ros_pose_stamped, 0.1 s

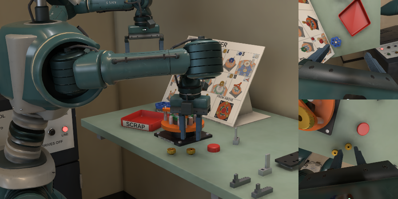R 417 -107 59, 1 1 -100, 76 -65 0, 35. L 439 319 224, 0 0 -100, -97 26 -1, 110. Base. Camera -191 -1375 554, 34 90 -26, 93 -36 -4
right_pose: {position: {x: 0.4174, y: -0.1067, z: 0.0593}, orientation: {x: -0.909, y: -0.416, z: -0.005, w: 0.002}}
right_gripper: {position: 0.0353}
left_pose: {position: {x: 0.4394, y: 0.3191, z: 0.2241}, orientation: {x: -0.609, y: 0.793, z: -0.002, w: 0.001}}
left_gripper: {position: 0.1100}
base: {forward: 0.0000, left: 0.0000, turn_left: 0.000}

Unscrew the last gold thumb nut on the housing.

right_pose: {position: {x: 0.4174, y: -0.1066, z: 0.0953}, orientation: {x: -0.980, y: -0.201, z: -0.005, w: 0.001}}
left_pose: {position: {x: 0.4392, y: 0.3190, z: 0.2232}, orientation: {x: -0.609, y: 0.793, z: -0.001, w: 0.001}}
base: {forward: -0.0002, left: -0.0001, turn_left: 0.000}
